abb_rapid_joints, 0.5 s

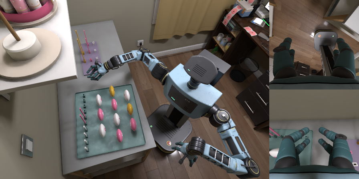R joints 130 125 -108 128 -132 63 -55, 419 -577 191, 77 -44 -46, -49 -87 1, 23, tips 19 -20 131, 19 20 131, -19 20 131, -19 -20 131. L joints 82 65 -59 131 -77 110 -23, 345 222 140, 0 0 -100, 0 -100 0, 112, tips 19 66 131, 19 -66 131, -19 -66 131, -19 66 131. Torso joints 550. Base. Camera 697 119 1157, -38 -35 -86, -72 70 3
T_ROB_R: MoveAbsJ [129.8,125.3,-107.8,128.4,-132.4,62.8,-55.5], vmax, fine, tool0;
T_ROB_R: g_MoveTo 23.4;
T_ROB_R: Set_thumb [18.5,-19.9,130.8];
T_ROB_R: Set_index [18.6,19.7,130.9];
T_ROB_R: Set_middle [-18.6,20.2,131.4];
T_ROB_R: Set_ring [-18.6,-20.2,131.1];
T_ROB_L: MoveAbsJ [81.7,65.1,-59.4,131.0,-77.0,109.6,-22.7], vmax, fine, tool0;
T_ROB_L: g_MoveTo 111.7;
T_ROB_L: Set_thumb [18.6,66.1,131.0];
T_ROB_L: Set_index [18.6,-66.1,131.0];
T_ROB_L: Set_middle [-18.6,-66.1,131.0];
T_ROB_L: Set_ring [-18.6,66.1,131.0];
Set_torso [550.1];
Set_base [0.0,0.0,0.0];

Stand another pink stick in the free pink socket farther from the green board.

T_ROB_R: MoveAbsJ [128.9,96.6,-123.8,127.2,-148.5,69.1,-19.1], vmax, fine, tool0;
T_ROB_R: Set_thumb [18.5,-20.5,130.8];
T_ROB_R: Set_middle [-18.6,20.3,131.3];
T_ROB_R: Set_ring [-18.6,-20.3,131.0];
T_ROB_L: MoveAbsJ [81.8,65.1,-59.3,131.0,-76.8,109.7,-22.7], vmax, fine, tool0;
Set_torso [549.3];
Set_base [0.0,-0.1,0.0];
